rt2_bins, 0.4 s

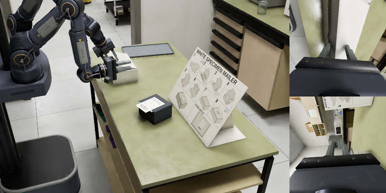R 546 -322 1001, 99 12 0, 0 0 -100, 21. L 514 -103 927, 43 0 -90, 90 -2 43, 50. Base. Camera 141 -1739 1740, 28 80 -53, 94 -33 0

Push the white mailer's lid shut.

0 128 128 128 128 128 128 206 117 128 130 128 204 127 93 128 128 128
